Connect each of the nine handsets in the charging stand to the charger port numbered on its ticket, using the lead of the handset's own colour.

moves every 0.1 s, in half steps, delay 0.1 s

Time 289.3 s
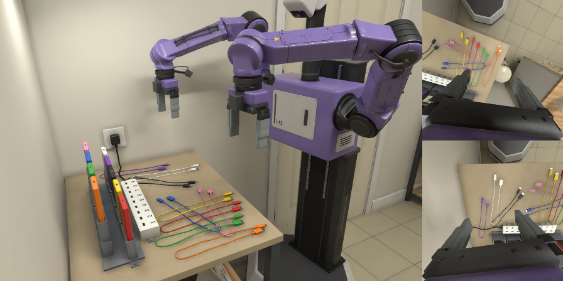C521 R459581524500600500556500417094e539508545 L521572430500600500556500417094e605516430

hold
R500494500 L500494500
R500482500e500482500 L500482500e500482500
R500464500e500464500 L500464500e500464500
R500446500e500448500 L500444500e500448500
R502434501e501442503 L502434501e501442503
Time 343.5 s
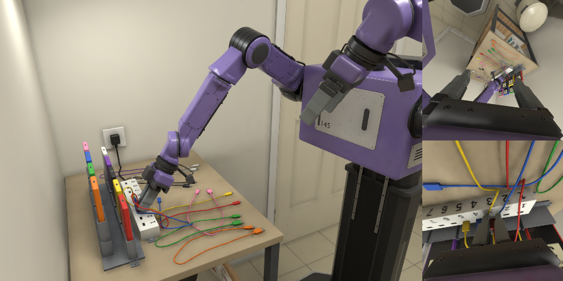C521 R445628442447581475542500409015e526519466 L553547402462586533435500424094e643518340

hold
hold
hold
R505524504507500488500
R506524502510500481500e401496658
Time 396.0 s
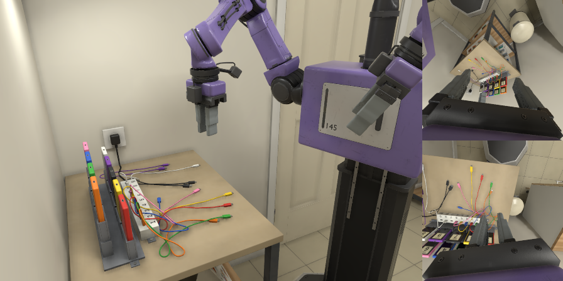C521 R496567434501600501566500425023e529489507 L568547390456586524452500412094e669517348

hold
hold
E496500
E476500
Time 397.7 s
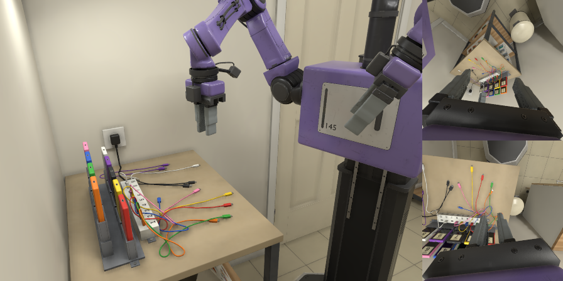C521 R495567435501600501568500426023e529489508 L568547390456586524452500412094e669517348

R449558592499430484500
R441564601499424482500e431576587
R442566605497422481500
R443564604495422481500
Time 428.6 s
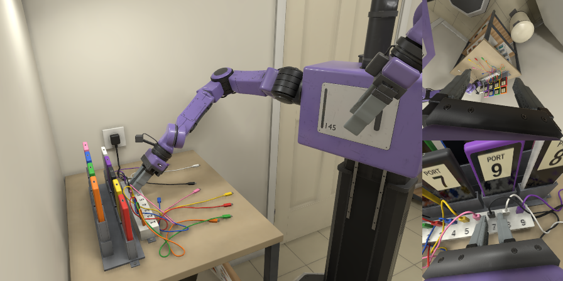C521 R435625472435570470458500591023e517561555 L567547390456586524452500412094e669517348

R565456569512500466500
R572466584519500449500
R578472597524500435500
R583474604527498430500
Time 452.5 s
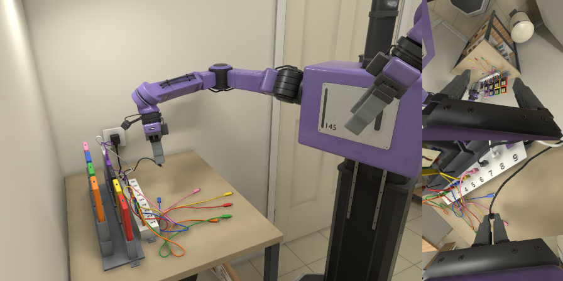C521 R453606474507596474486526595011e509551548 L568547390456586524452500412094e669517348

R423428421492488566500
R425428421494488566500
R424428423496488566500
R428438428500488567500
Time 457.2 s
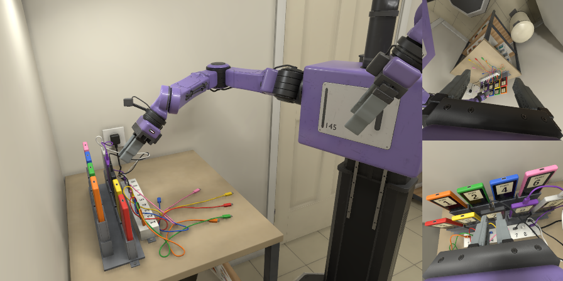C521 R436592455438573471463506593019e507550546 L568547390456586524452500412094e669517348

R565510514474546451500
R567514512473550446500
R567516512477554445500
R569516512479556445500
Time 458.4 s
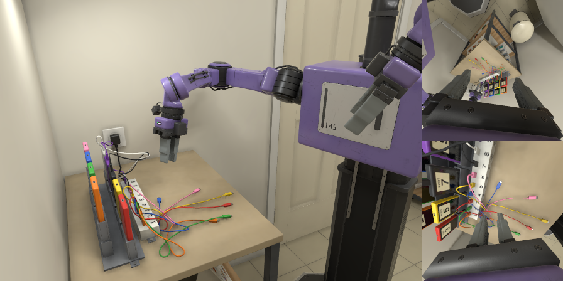C521 R468600460490598483569519570023e508550546 L568547390456586524452500412094e669517348

R560536496510566453500
R558536496514564456500
R558536496516564458500
R558536496520564459500
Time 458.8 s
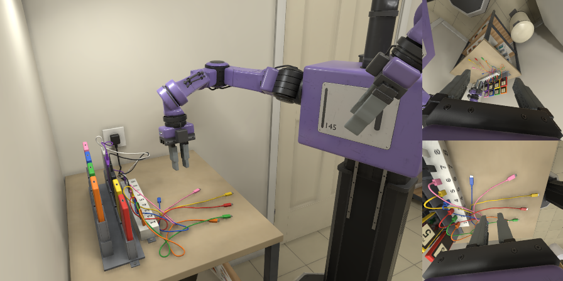C521 R477606460510599490591495541023e505548542 L568547390456586524452500412094e669517348

R558534496524564460500
R558534496527564460500e481500472
R556534496531564463500e481500470
R556534496533562465500
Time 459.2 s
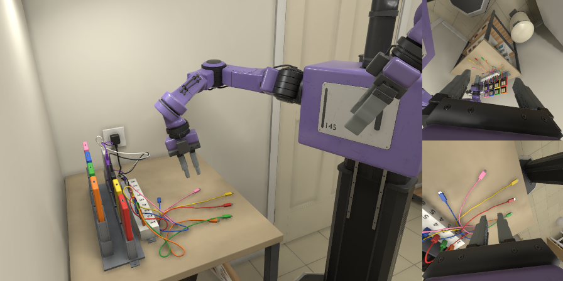C521 R486612459529596497596471503023e502547538 L568547390456586524452500412094e669517348

R556534496537562466500
R556532496539560466500
R556532496543558467500
R556532496544556467500
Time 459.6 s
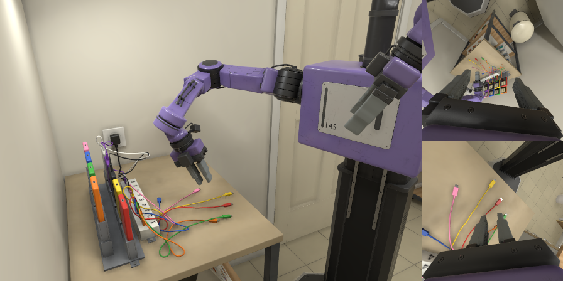C521 R495617459547588503583457464023e499547532 L568547390456586524452500412094e669517348

R553532497548554470500
R553530497552552471500
R547530498554550473500
R539530499556548473500
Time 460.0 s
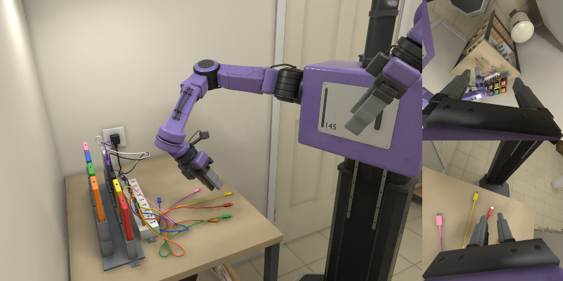C521 R504622458563577511560461430023e496546524 L568547390456586524452500412094e669517348

R530528501559546476500e482506442
R522528504561542476500e483510438
R517528505563540477500e484512432
R514526502561536478500e486512430
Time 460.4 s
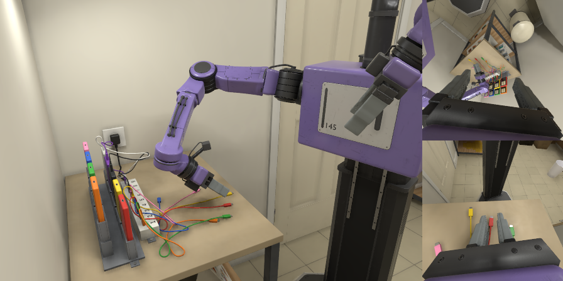C521 R508627459576562517535482408023e493547514 L568547390456586524452500412094e669517348

R508518501545526486500e491512450
R504510501
hold
hold
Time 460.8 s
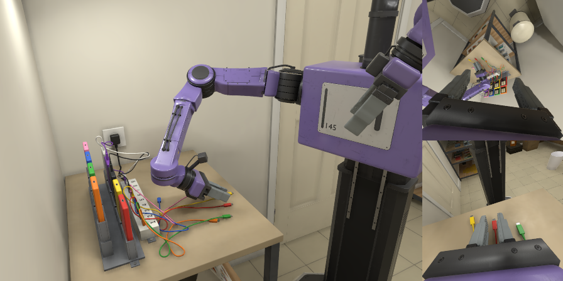C521 R509629459582554520524499403023e492548508 L567547390456586524452500412094e669517348

hold
hold
R506522499503500496500
R512540500
R514544501503500496500
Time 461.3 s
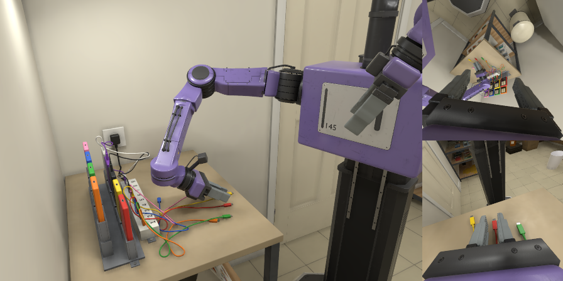C521 R510631459582553520524500403023e491550506 L568547390456586524452500412094e669517348

R510532502
R506518501
R502508502500500500477
hold
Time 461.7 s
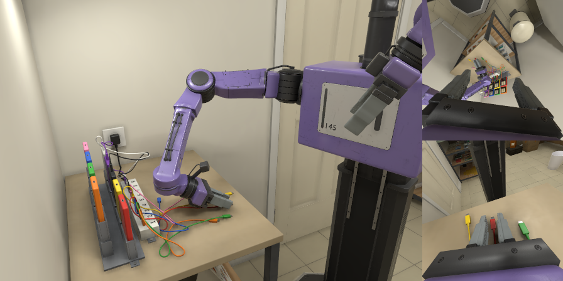C521 R511636459583552521524500403023e491552505 L567547390456586524452500412094e669517348

hold
R500502500
R500498500
R496478499500500502500
R492452499497500506500
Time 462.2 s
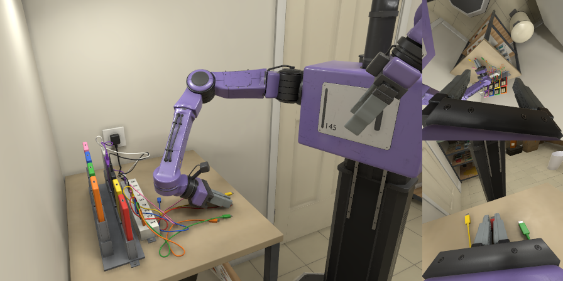C521 R511636459583552521524500403011e491551505 L567547390456586524452500412094e669517348

R481428491490498523500e509452552
R469418480483498540500
R448416462476498553500
R429418445475498559500
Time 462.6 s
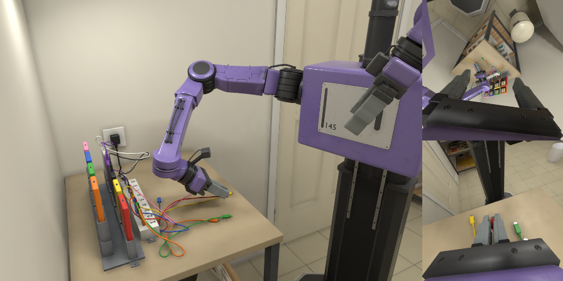C521 R507624456572567516525497403011e493543514 L568547390456586524452500412094e669517348

R409424429475498562500e512452514
R395426418475496562500e509456497
R388428413474496564500e506460487
R386428412476494565500e506460479
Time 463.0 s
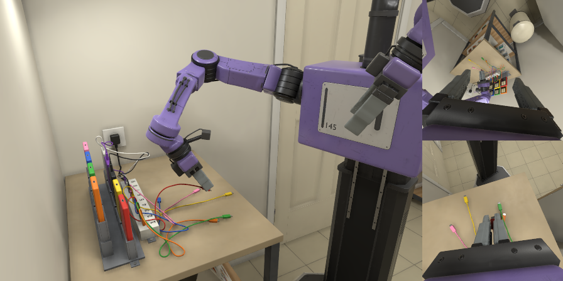C521 R491611444545589506529492404011e495535515 L568547390456586524452500412094e669517348

R384428412476494565500e505462472
R384426412478494565500e506464469
R382424410478494567500e506466465
R384424410480494567500e507468463
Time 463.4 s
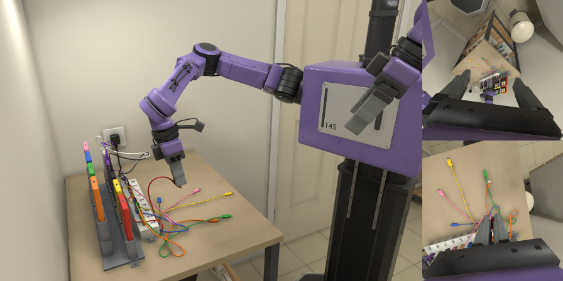C521 R472600430510599495535492407011e496529510 L568547390456586524452500412094e669517348

R385428414480494567500e505472460
R389440419482496568500e504480464
R399466431482496568500
R415494444484496566500
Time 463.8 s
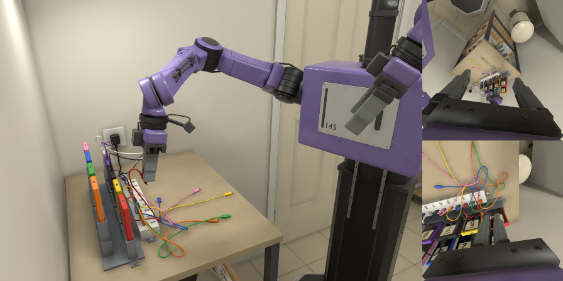C521 R454590416474595485539496408011e496525503 L568547390456586524452500412094e669517348

R438522462487494550500
R461538477492496533500
R479536490495498517500
R492526497
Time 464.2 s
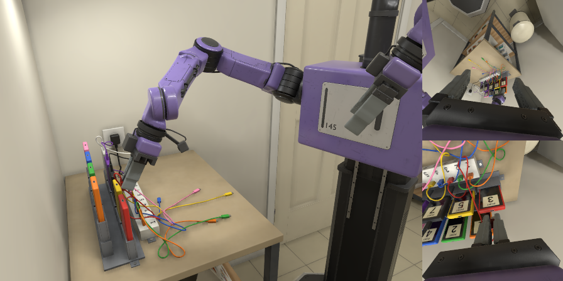C521 R446594411453586479542500409011e496526501 L568547390456586524452500412094e669517348

R496512499
hold
R500502500
hold
hold
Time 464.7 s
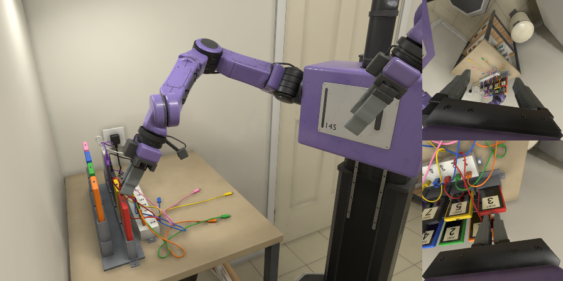C521 R445595411452585478542500409011e496527501 L568547390456586524452500412094e669517348

R500502500500500502500
R500506500499500504500
R500510502
R500512502
R500512502500500502500
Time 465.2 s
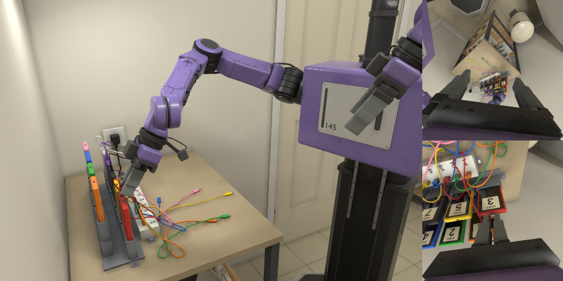C521 R445596411451584478542500409011e496527501 L568547390456586524452500412094e669517348

R500514500
R500514500
R500516500
R500518500
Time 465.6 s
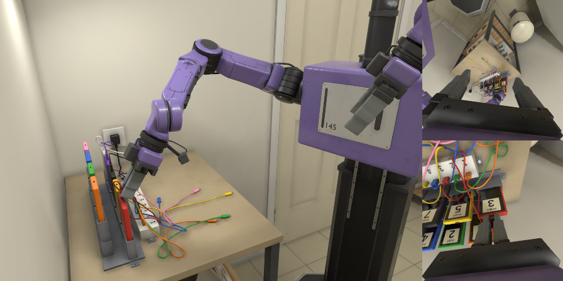C521 R445598411450584477542500409011e495527500 L568547390456586524452500412094e669517348

R500520500
R500524500e496514501
R500524500
R500528502
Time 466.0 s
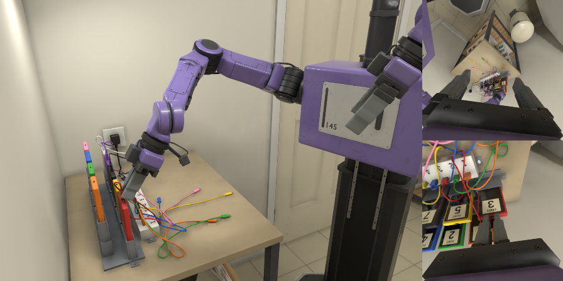C521 R445598411449583477542500409011e495528501 L568547390456586524452500412094e669517348

R496502499500500500500
R496496499500500498500
hold
hold
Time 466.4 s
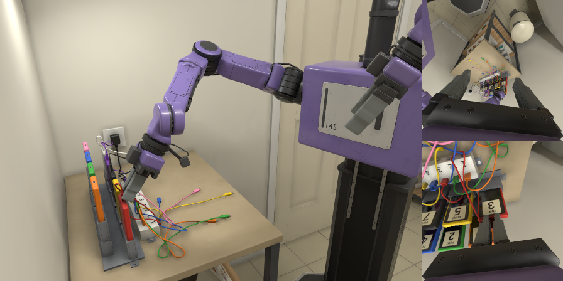C521 R445599411449583477542500409011e495528501 L568547390456586524452500412094e669517348

R500498500
hold
hold
R502498500500498498500
R502500500
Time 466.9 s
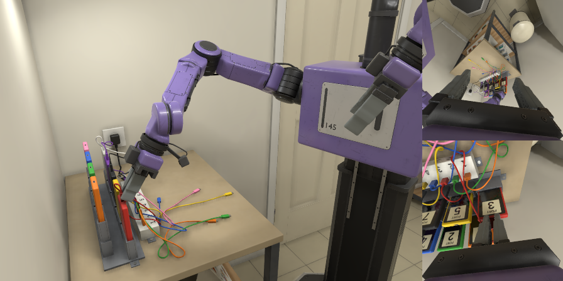C521 R445599411450584477542500409011e495528501 L567547390456586524452500412094e669517348

hold
R500500500500500500500
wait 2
R500500502500500500510
R500500502500500500508
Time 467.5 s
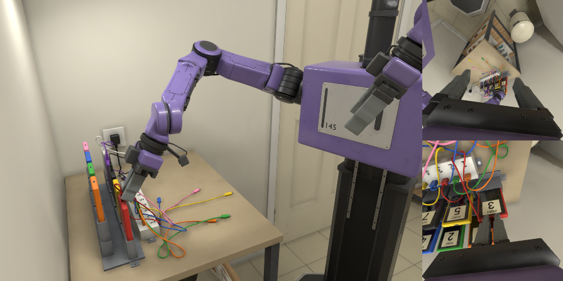C521 R445599411451584477542500409011e495528501 L568547390456586524452500412094e669517348

hold
hold
R508492503
R523474510
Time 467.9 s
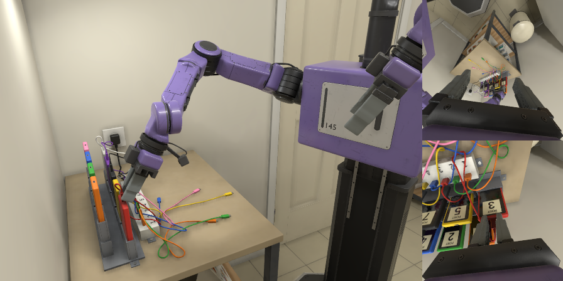C521 R445599411451584477542500409019e495528501 L568547390456586524452500412094e669517348

R539458521498504500500
R555456534497510495500
R566468549496524489500
R575490566493542481500e514482549
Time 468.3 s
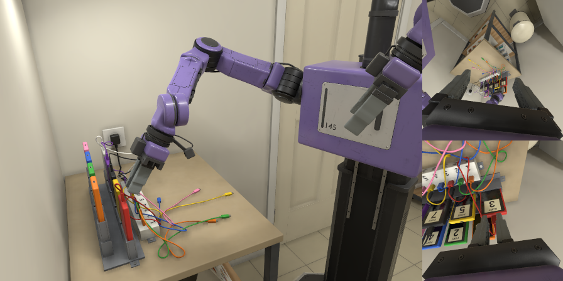C521 R452593415451584478539498408019e497524507 L568547390456586524452500412094e669517348

R581508580491558472500e513488551
R586522589489568470500e515492553
R581532592491572470504e515492551
R565540593493576472500e512500545
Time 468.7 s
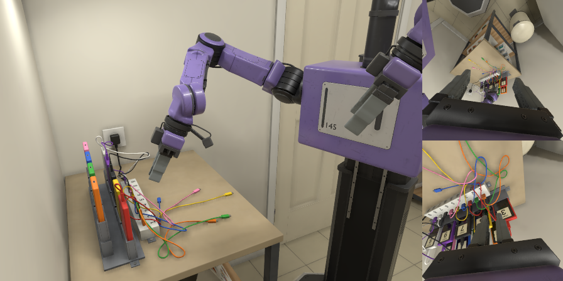C521 R464594428458590487509489401021e499523516 L567547390456586524452500412094e669517348

R538548592494578475500
R504560590496578475500
R476570587498578477500
R454574585499578482500e494524511
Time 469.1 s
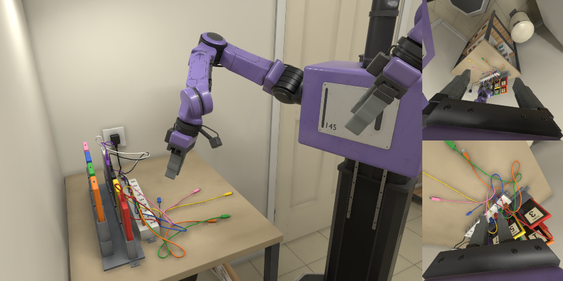C521 R470602442468595499466487407023e500524522 L568547390456586524452500412094e669517348

R446576586503578484500e489526502
R442576585504580487500e487524492
R443576581506580489500e487520483
R448576574508578491500e485518471
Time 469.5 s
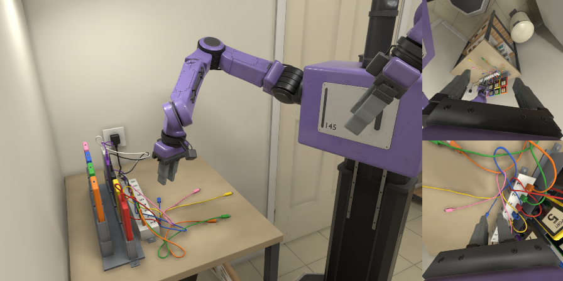C521 R461615456480597512428493431023e498528521 L568547390456586524452500412094e669517348

R458576562509578494500e481520458
R474574544513578496500
R487566528512568500500e483506434
R495542515508546501500e491496448
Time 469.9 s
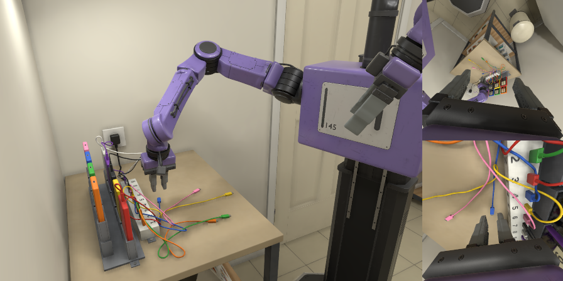C521 R455627466492597524405500469023e495531513 L567547390456586524452500412094e669517348

R499520506e498492467
hold
hold
hold
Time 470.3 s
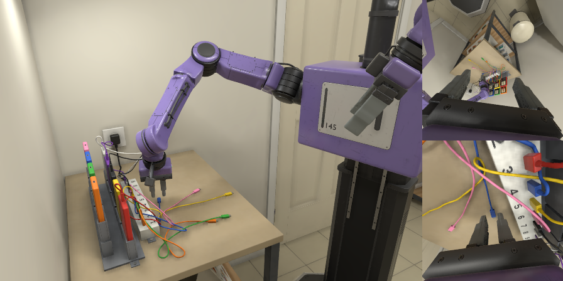C521 R454631467495596528401500483023e495530508 L568547390456586524452500412094e669517348

hold
R498524502500496498500
R497544504500494498500
R497548506
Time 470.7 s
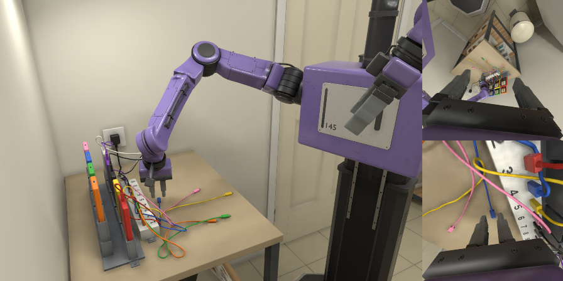C521 R454634467495596528402500482023e495531507 L568547390456586524452500412094e669517348

R497536504
R498520502
R500508500500498500477
hold
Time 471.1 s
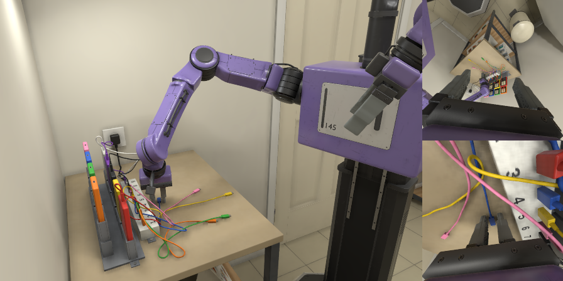C521 R453638467495596528402500481023e494533506 L568547390456586524452500412094e669517348

hold
R500502500500500500500
R502498500
R502482498
R500460498497502504500
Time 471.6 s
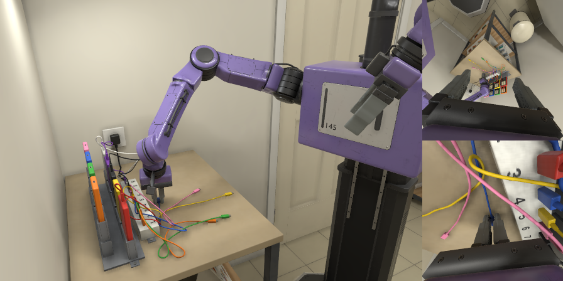C521 R454638467495596528402500480011e494533506 L568547390456586524452500412094e669517348

R497438495491512517500e520442514
R495426493485522530500e542392483
R495416495477530539500e569352441
R491408503474534544500e595338413
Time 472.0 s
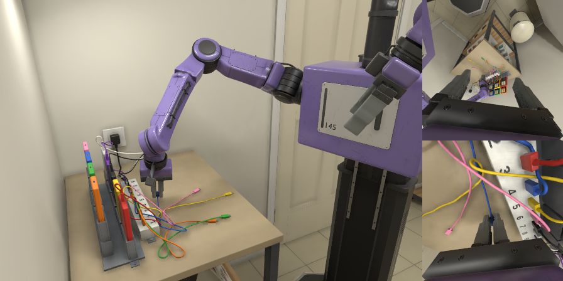C521 R453629466487597523401490487011e499519504 L567547390456586524452500412094e669517348

R486400512470538545500e614350411
R482396519466538545500e618376420
R480396519464536542500e617402436
R479398516462534540500e608424450
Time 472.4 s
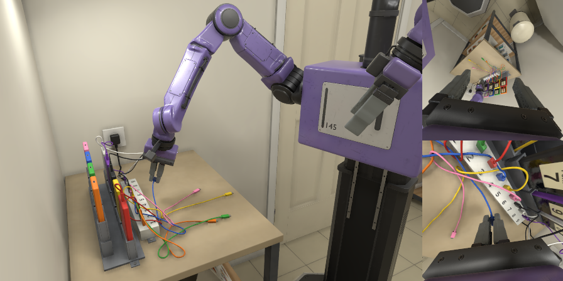C521 R452613467467594510407466511011e518496491 L568547390456586524452500412094e669517348

R470404509459534537500e591446459
R457410500457532537500e569464466
R439420489455530537500
R424428480453530534500
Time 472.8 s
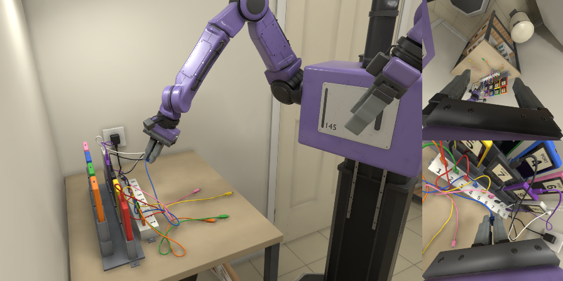C521 R447598468449586497420453537011e530489486 L568547390456586524452500412094e669517348

R415434475449528534500
R412436472448526531500e486506508
R412436470446524531500e475508526
R414436470446522529500e466512545
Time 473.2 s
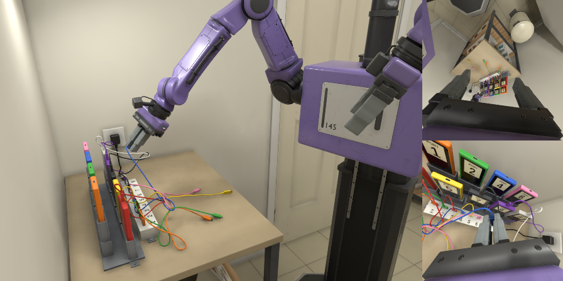C521 R433587464433572484436455562011e529490486 L567547390456586524452500412094e669517348

R414436472444520529500
R416440473442518526500e449524578
R421452474441514524500
R429468475439512522500
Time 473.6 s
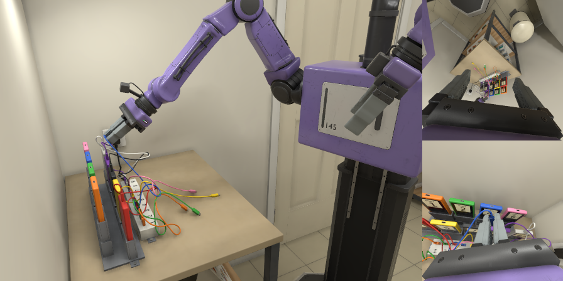C521 R419577459421555472450469581011e521493497 L568547390456586524452500412094e669517348

R443494480437510521500
R455514482440508520500
R470532486454504516500
R481538491470502511500
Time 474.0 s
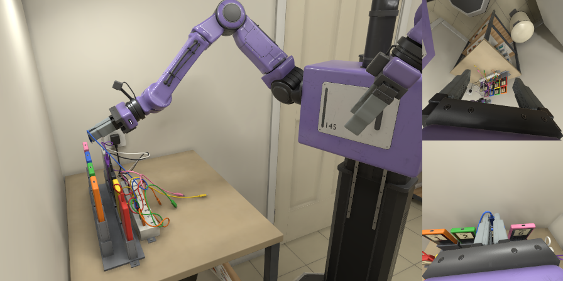C521 R410576456414535462458493590011e510504512 L568547390456586524452500412094e669517348

R491530494
hold
R500506498
hold
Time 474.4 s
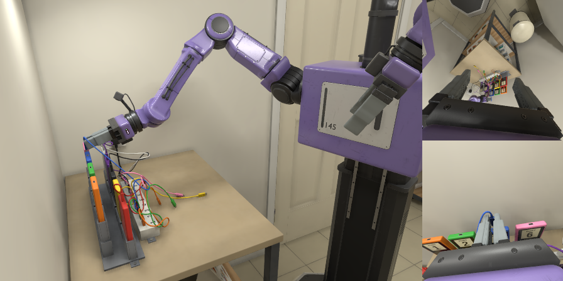C521 R408581455413528460458500591011e506510515 L567547390456586524452500412094e669517348

hold
hold
R500504500
R502506498497500504500
